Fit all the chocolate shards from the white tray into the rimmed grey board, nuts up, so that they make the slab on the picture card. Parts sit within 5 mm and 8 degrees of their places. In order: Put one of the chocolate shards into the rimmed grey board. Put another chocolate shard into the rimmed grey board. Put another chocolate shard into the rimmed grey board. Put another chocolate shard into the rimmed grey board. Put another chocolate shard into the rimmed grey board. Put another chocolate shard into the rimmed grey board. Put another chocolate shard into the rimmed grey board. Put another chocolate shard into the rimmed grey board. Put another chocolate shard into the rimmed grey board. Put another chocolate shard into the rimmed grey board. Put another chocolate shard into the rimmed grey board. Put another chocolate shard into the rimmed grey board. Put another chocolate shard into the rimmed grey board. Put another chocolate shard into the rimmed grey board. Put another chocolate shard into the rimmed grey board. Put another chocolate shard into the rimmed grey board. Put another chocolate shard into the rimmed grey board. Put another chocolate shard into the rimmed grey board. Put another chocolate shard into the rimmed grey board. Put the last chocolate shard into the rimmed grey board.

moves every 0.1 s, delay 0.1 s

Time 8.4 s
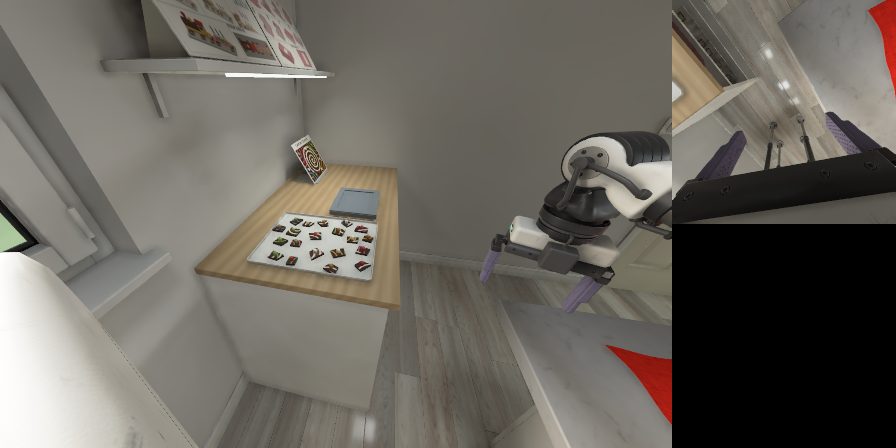C533 R580584318500600500584500446110e589552232 E532533

hold
E494500
E477502
E453504
E425506
E398508
E373510
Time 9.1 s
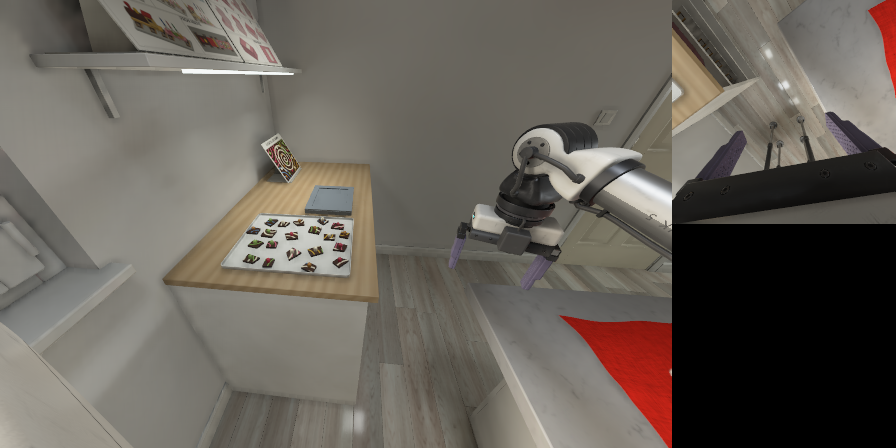C534 R560584334500600500594500465110e586552251 E520534

E353511
E338512
E329513
E325513
E328513
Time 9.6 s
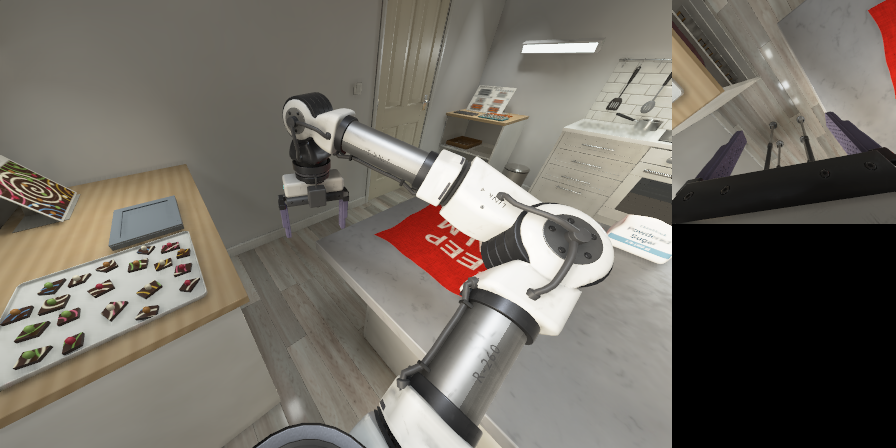C537 R475583349500600500594500535110e549551305 E479537

E337513
E351512
E371510
E395508
E423506
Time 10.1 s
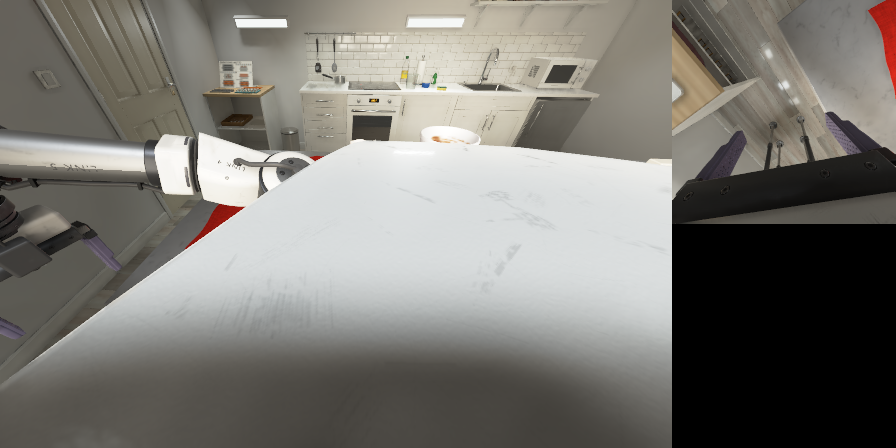C541 R393582292500600500535500594110e475549319 E430541

E453503
hold
hold
hold
hold
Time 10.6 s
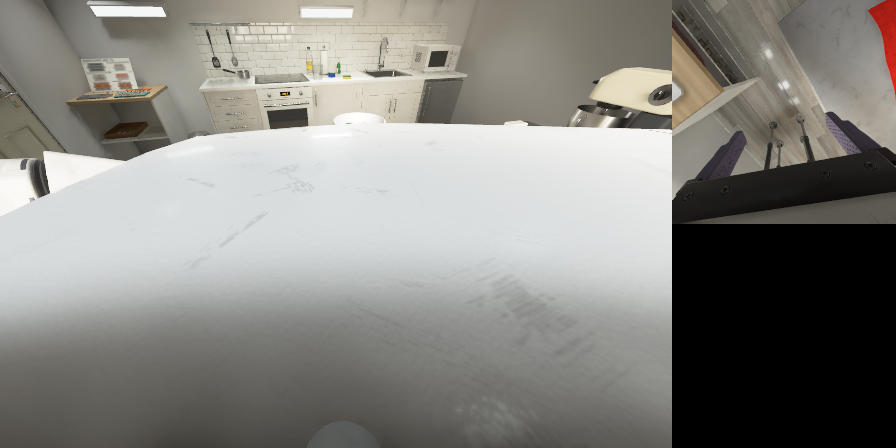C542 R380581261500600500508500600110e452549309 E414542

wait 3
E513499
E539495
E574490
E606485
E627483
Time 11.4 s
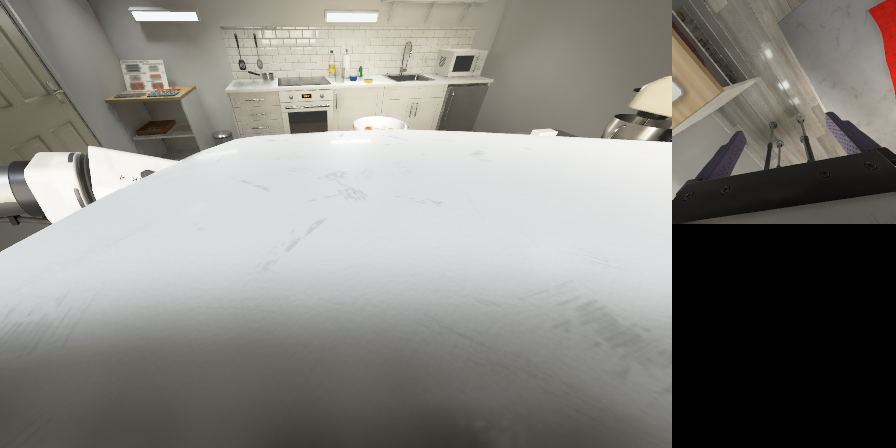C541 R385582276500600500521500598110e462549314 E422541

E633482
E623483
E598486
E562491
hold
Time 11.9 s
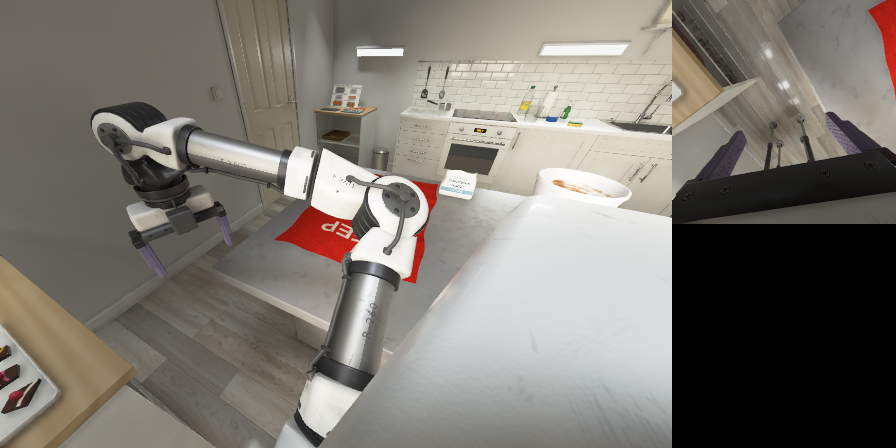C536 R435583335500600500576500565110e520551318 E459536

hold
hold
hold
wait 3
B500500496
B499500490
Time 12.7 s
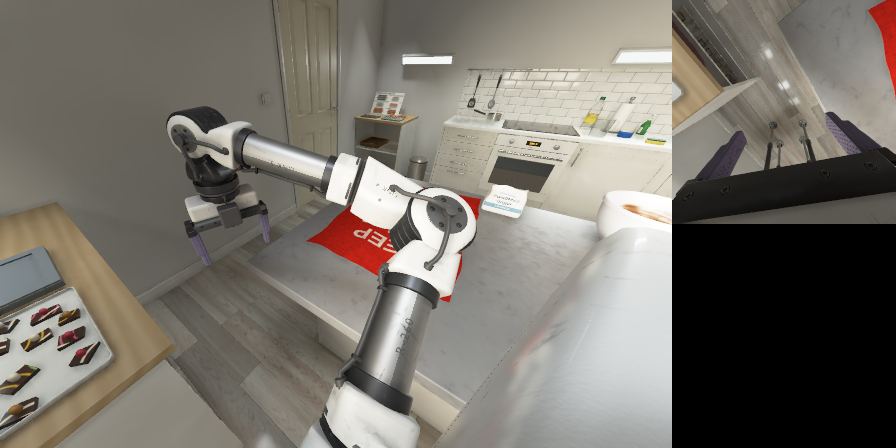C535 R447584341500600500582500557110e530551315 E465535

B498501481
B497501473
B497501465
B496501458
B495502450
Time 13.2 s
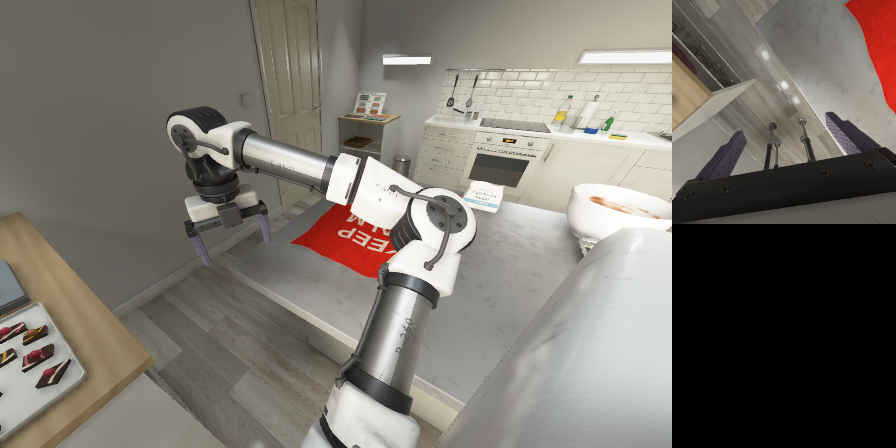C535 R447584341500600500582500557110e530551315 E465535

B495502444
B494502438
B494502433
B493503429
B493503425
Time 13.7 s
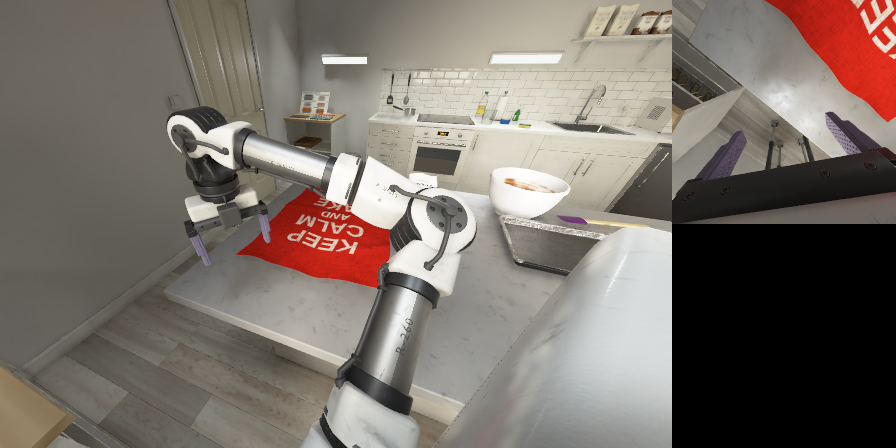C535 R447584341500600500582500557110e530551315 E465535

B493503422
B493503419
B493503418
B492503418
B492503419
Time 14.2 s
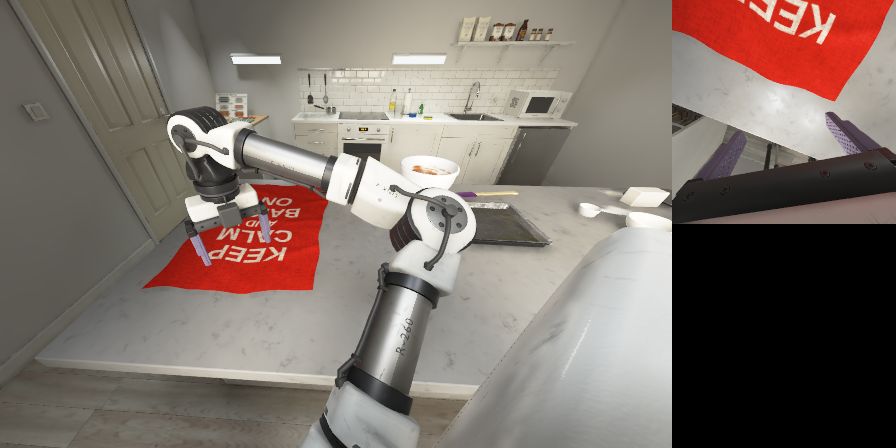C535 R447584341500600500582500557110e530551315 E465535

B492503420
B493503422
B493503425
B494502429
B494502433
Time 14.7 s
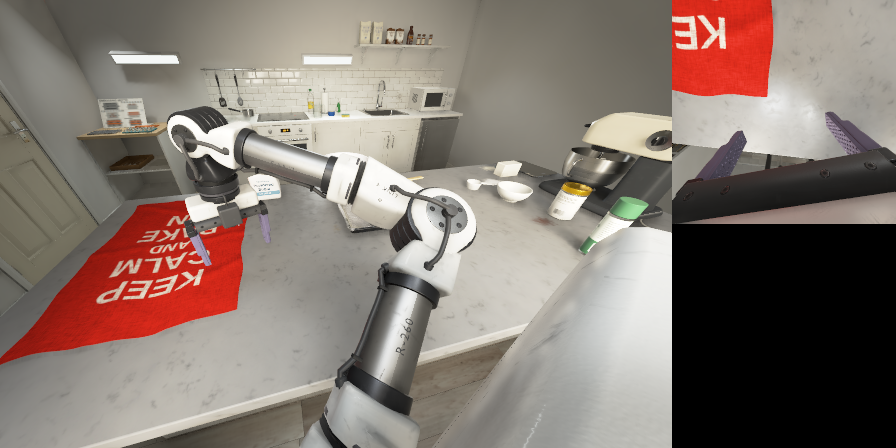C535 R447584341500600500582500557110e530551315 E465535

B494502438
B495502444
B496502451
B496502458
B497501466
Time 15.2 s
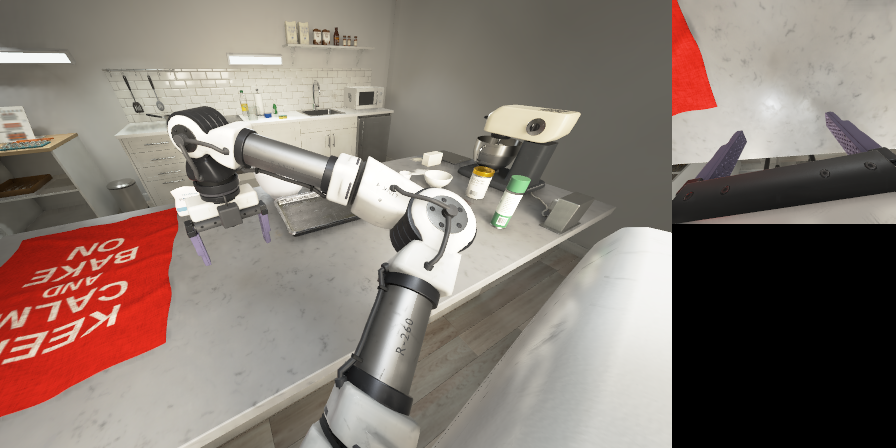C535 R447584341500600500582500557110e530551315 E465535

B497501474
B498500482
B499500489
hold
hold
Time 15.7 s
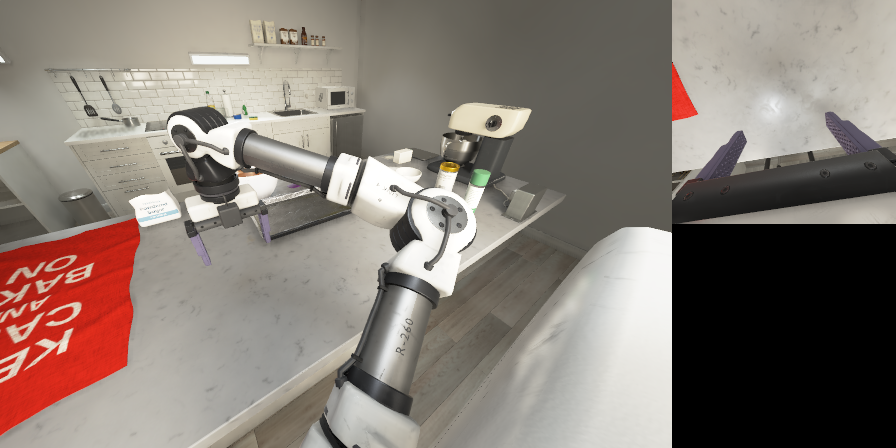C535 R447584341500600500582500557110e530551315 E465535

hold
hold
hold
B500500499
B500500494
B501499487
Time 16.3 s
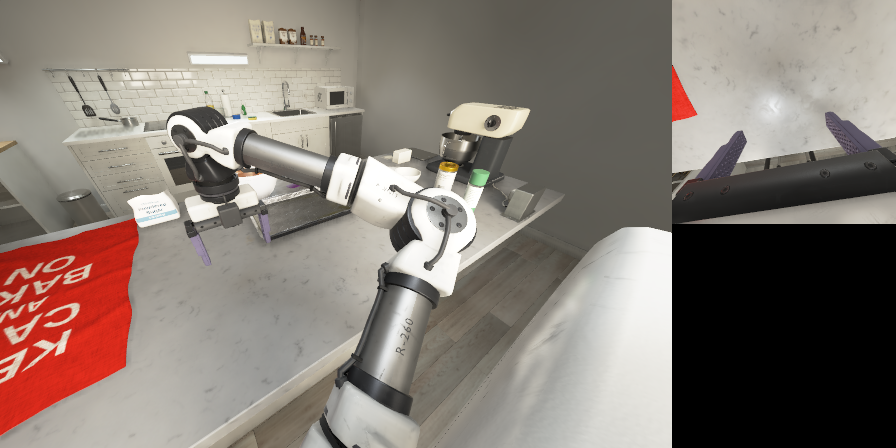C535 R447584341500600500582500557110e530551315 E465535

B501498479
B501497471
B502497464
B502496458
B502496451
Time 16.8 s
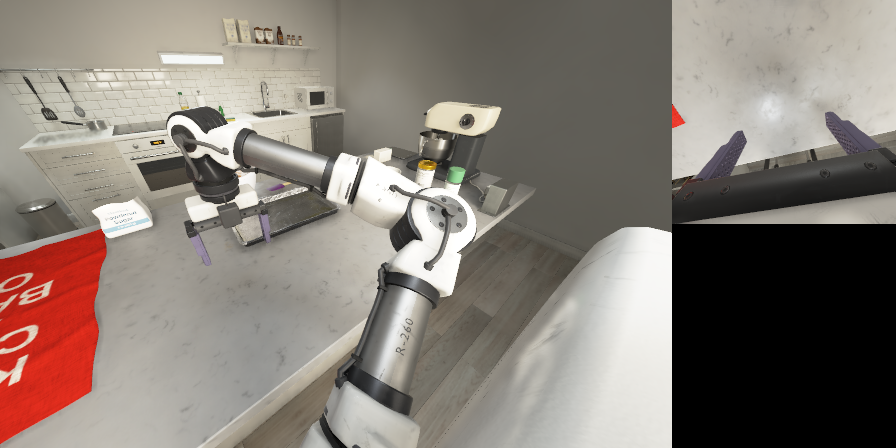C535 R447584341500600500582500557110e530551315 E465535

B502495445
B503495440
B503494435
B503494430
B503493426
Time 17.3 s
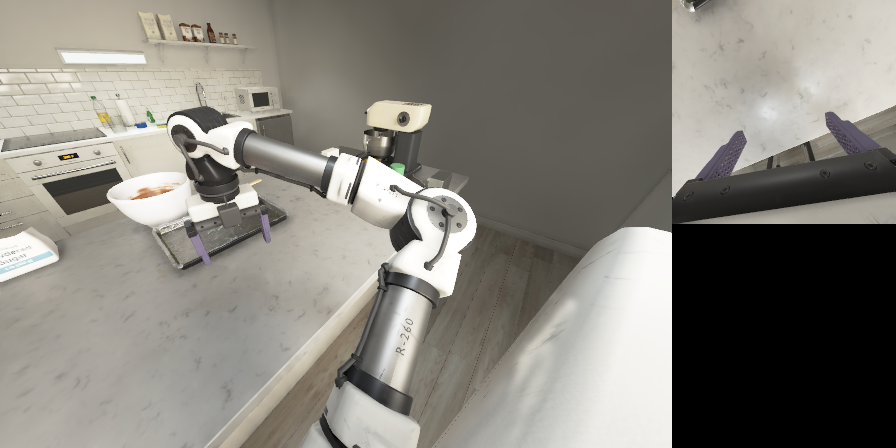C535 R447584341500600500582500557110e530551315 E465535

B503493423
B503493421
B503493419
B504493418
B504493417
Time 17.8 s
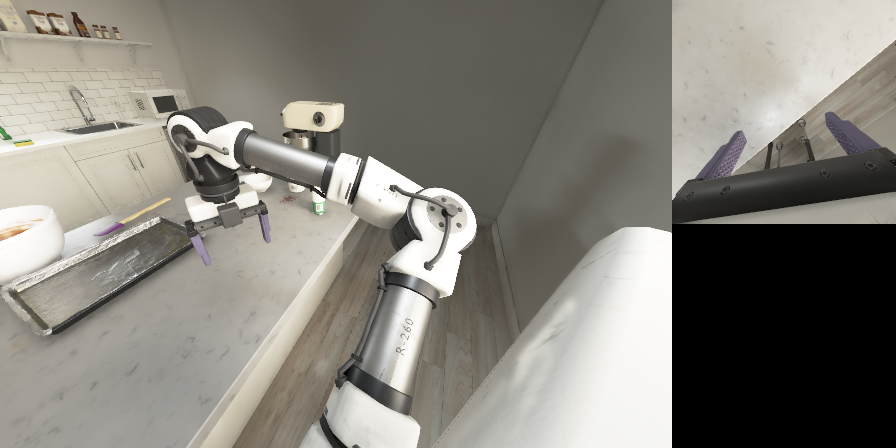C535 R447584341500600500582500557110e530551315 E465535

B504492417
B503492418
B503493420
B503493423
B503493426
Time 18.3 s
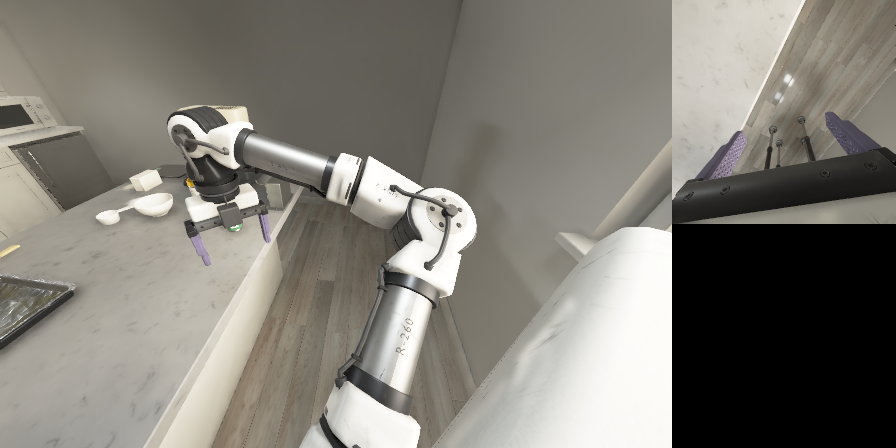C535 R447584341500600500582500557110e530551315 E465535

B503494429
B503494433
B503495439
B502495444
B502496450
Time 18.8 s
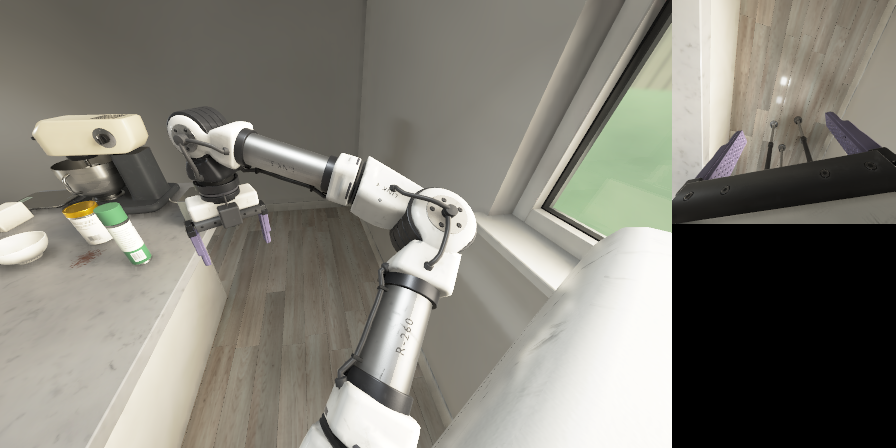C535 R447584341500600500582500557110e532551315 E465535

B502496456
B502497463
B501497469
B501498477
B501499485
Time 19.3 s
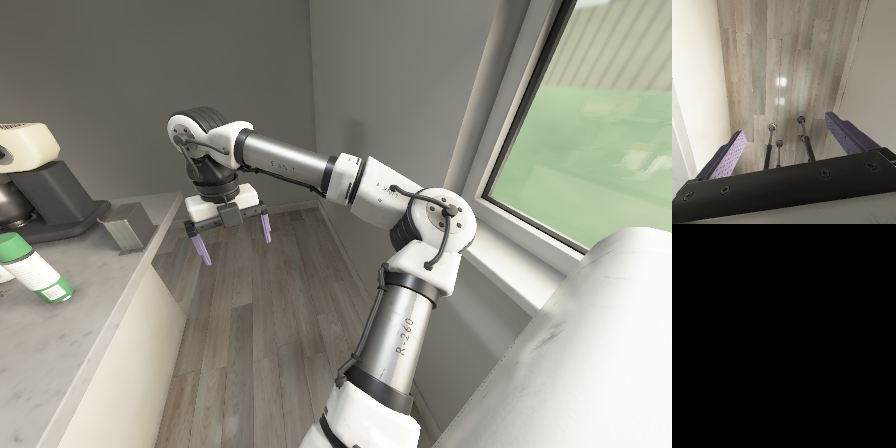C535 R447584341500600500582500557110e531551315 E465535

B501499492
hold
hold
hold
hold
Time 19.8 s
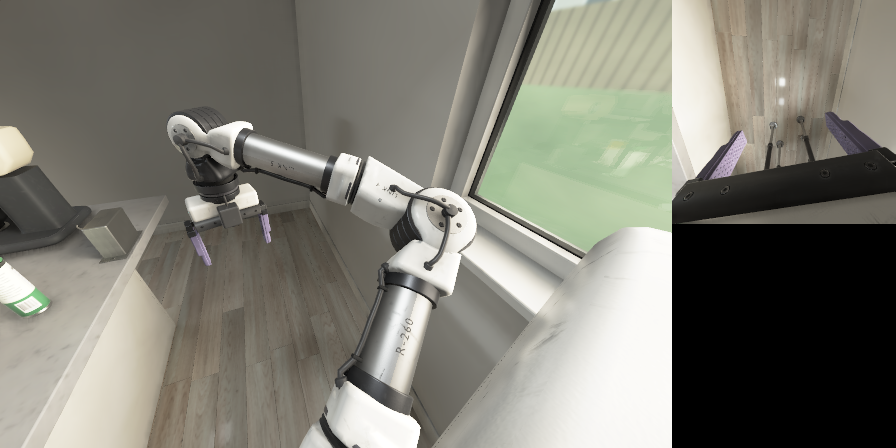C535 R447584341500600500582500557110e530551315 E465535

E509501
E533502
E567504
E600506
E624508
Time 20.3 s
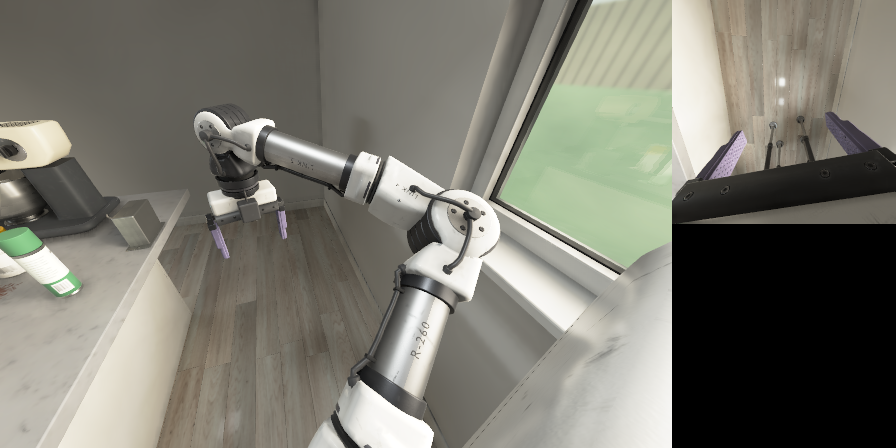C535 R460584345500600500588500547110e539551311 E471535

E632508
E624508
E601506
E566504
hold
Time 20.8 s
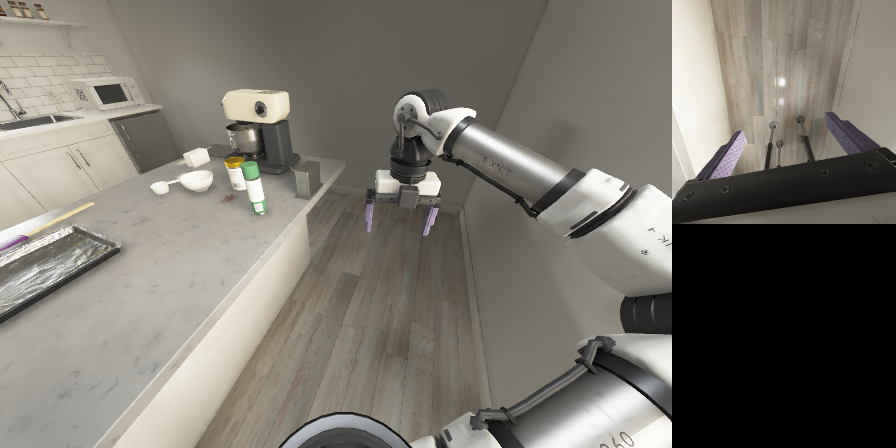C538 R537583345500600500599500485110e579550270 E508538

hold
hold
hold
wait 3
B501500500
B504499500
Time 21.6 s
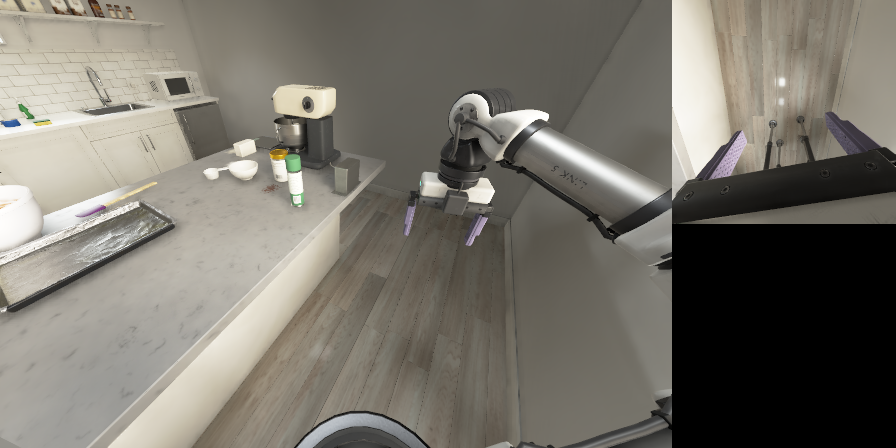C538 R550583339500600500596500473110e584550260 E515538

B508498500
B512497500
B515496500
B519496499
B522495499
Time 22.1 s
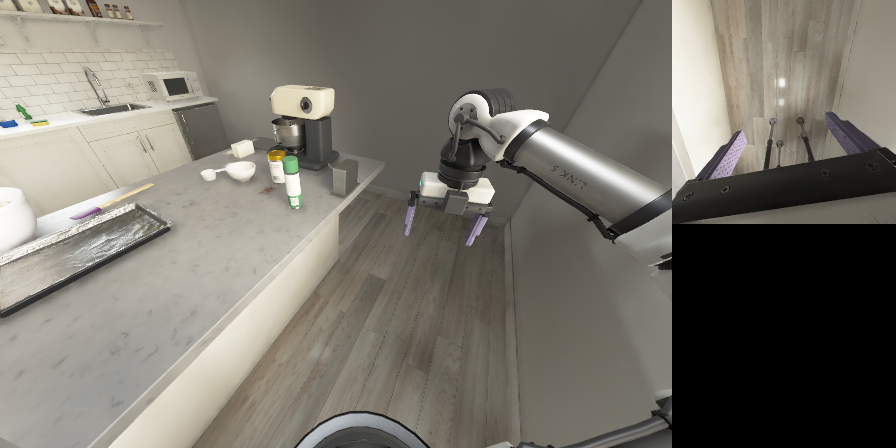C538 R550583339500600500596500473110e584550260 E515538

B526494499
B529493500
B532492500
B535491499
B539491499
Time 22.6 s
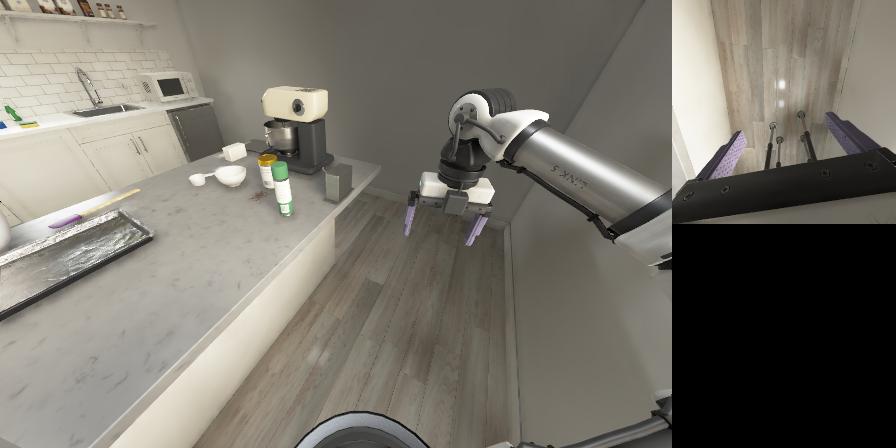C538 R550583339500600500596500473110e584550260 E515538

B542490499
B545490499
B547489499
B550488499
B553487499
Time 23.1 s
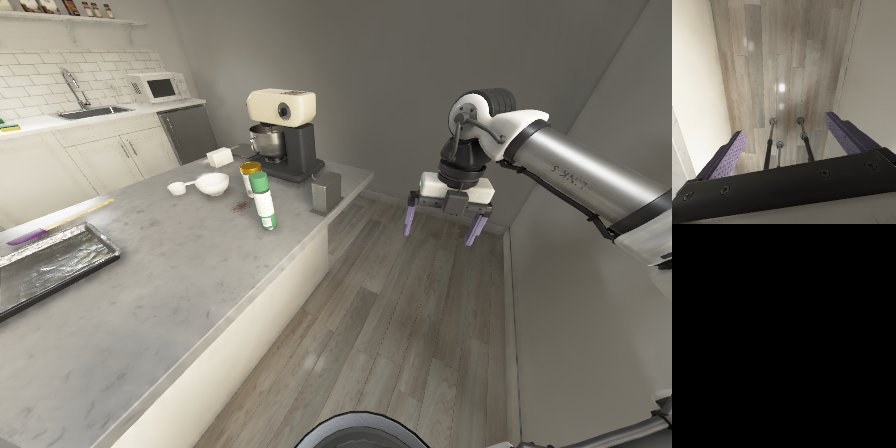C538 R550583339500600500596500473110e585550262 E515538

B556487499
B558486499
B560485499
B562485498
B564485498
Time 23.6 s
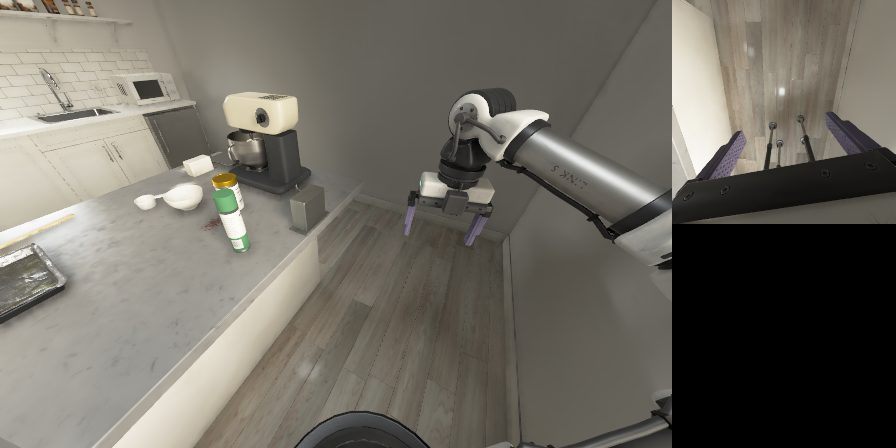C538 R550583339500600500596500473110e584550260 E515538

B566484499
B568484499
B569484498
B571483498
B572483499
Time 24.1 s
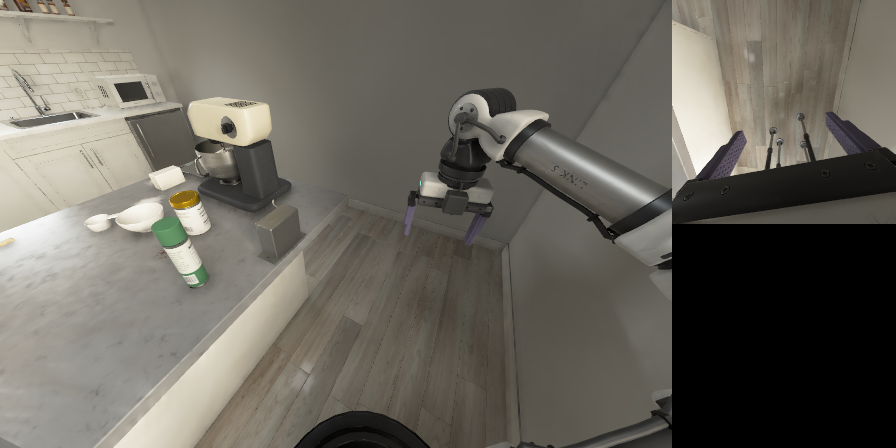C538 R550583339500600500596500473110e584550260 E515538

B573482499
B574482498
B574482498
B575482499
B576482499
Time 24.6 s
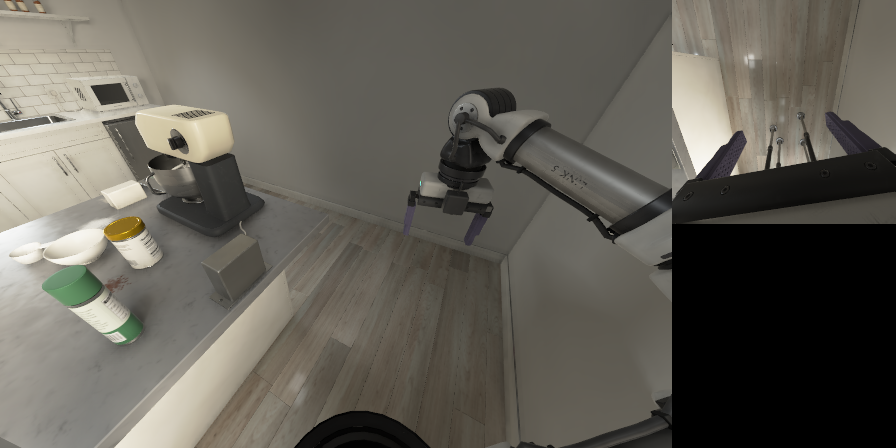C538 R550583339500600500596500473110e584550260 E515538

B576482498
B575482498
B575482498
B575482499
B575482499
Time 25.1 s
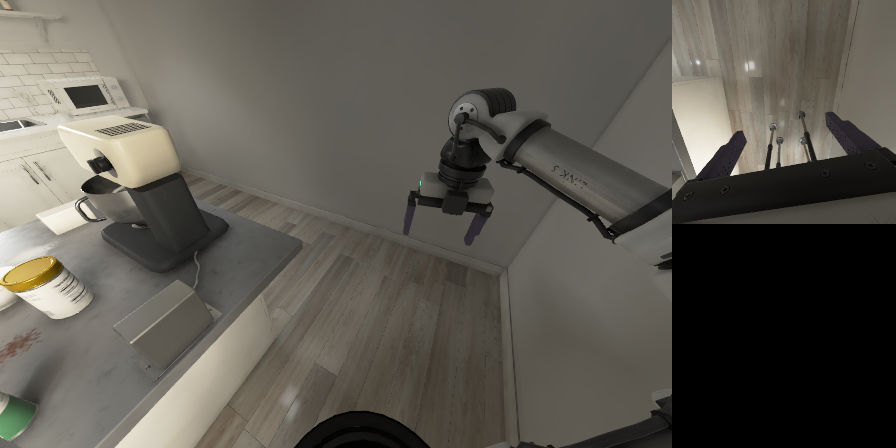C538 R550583339500600500596500473110e584550260 E515538

B575482499
B574483498
B572483498
B571483498
B570483499
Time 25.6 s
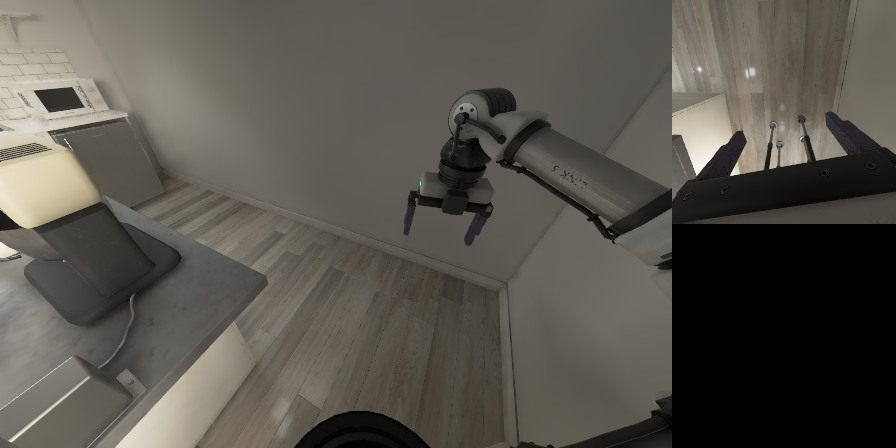C538 R550583339500600500596500473110e584550259 E515538

B568484499
B566484499
B565484498
B563485498
B561486499
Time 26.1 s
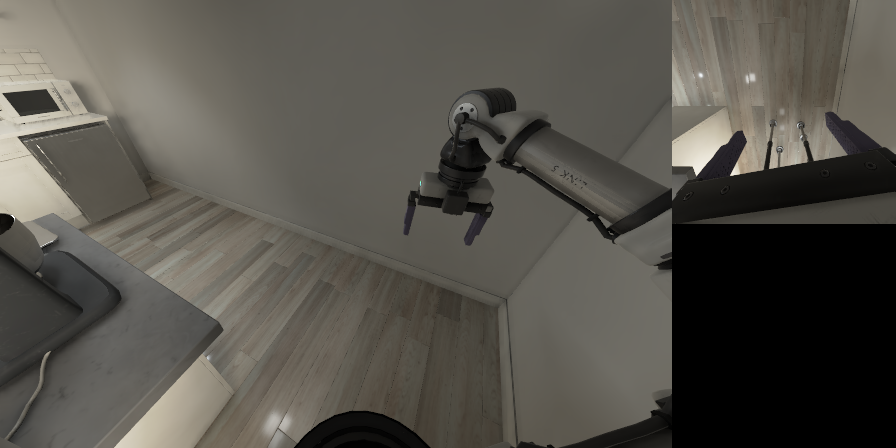C538 R550583339500600500596500473110e584550260 E515538

B559486499
B556486499
B554487499
B551488499
B549489499
